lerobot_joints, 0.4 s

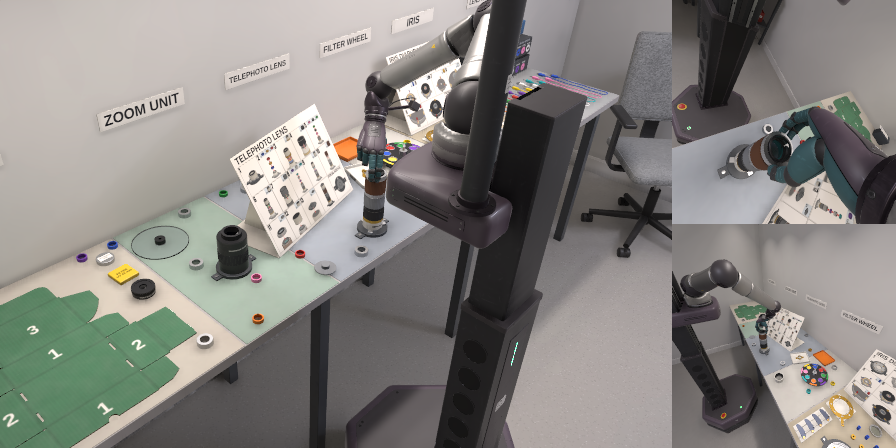R joints 64 75 52 95 143 -68 54, 395 -121 193, 2 0 -100, -59 81 -1, 50, tips 16 13 124, 23 80 125, 6 78 125, -10 43 56, -22 42 51. Torso joints 913. Base. Camera -538 1065 1056, 55 -61 -57, -73 -69 3
{"j1.pos": 63.7, "j2.pos": 75.4, "j3.pos": 52.3, "j4.pos": 94.8, "j5.pos": 143.4, "j6.pos": -67.8, "j7.pos": 54.4, "grip.pos": 53, "thumb_x.pos": 16.2, "thumb_y.pos": 13.4, "thumb_z.pos": 124.4, "index_x.pos": 23.2, "index_y.pos": 79.7, "index_z.pos": 125.2, "middle_x.pos": 5.8, "middle_y.pos": 78.0, "middle_z.pos": 125.1, "ring_x.pos": -9.9, "ring_y.pos": 43.2, "ring_z.pos": 56.1, "little_x.pos": -21.9, "little_y.pos": 42.1, "little_z.pos": 50.7, "t1.pos": 912.8, "forward.pos": 0.0, "left.pos": 0.0, "turn_left.pos": 0.0}

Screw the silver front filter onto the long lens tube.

{"j1.pos": 81.6, "j2.pos": 74.4, "j3.pos": 53.5, "j4.pos": 110.3, "j5.pos": 144.0, "j6.pos": -32.5, "j7.pos": 95.3, "grip.pos": 37, "thumb_x.pos": 18.7, "thumb_y.pos": 31.6, "thumb_z.pos": 122.3, "index_x.pos": 22.9, "index_y.pos": 69.8, "index_z.pos": 124.2, "middle_x.pos": 5.9, "middle_y.pos": 71.1, "middle_z.pos": 123.9, "ring_x.pos": -10.0, "ring_y.pos": 43.4, "ring_z.pos": 56.0, "little_x.pos": -21.6, "little_y.pos": 42.2, "little_z.pos": 50.7, "t1.pos": 911.8, "forward.pos": -0.1, "left.pos": 0.0, "turn_left.pos": 0.0}
